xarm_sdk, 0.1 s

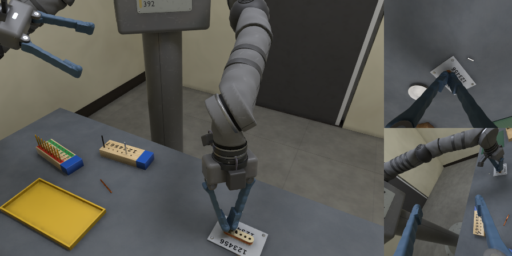R 395 -238 315, 3 90 -43, 89 -22 -40, 124. L 729 24 35, 19 0 -98, 0 100 0, 0. Camera 1090 -145 548, -80 19 -57, 23 97 1
right.set_servo_cartesian([395.2, -237.6, 314.6, -136.7, -54.0, 38.6])
right.set_gripper_position(850)
left.set_servo_cartesian([729.1, 23.6, 35.1, -179.9, 10.8, -179.9])
left.set_gripper_position(0)

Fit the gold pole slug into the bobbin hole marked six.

right.set_servo_cartesian([395.4, -237.7, 314.6, -136.7, -54.0, 38.6])
left.set_servo_cartesian([729.1, 23.6, 28.6, -179.9, 10.8, -179.9])
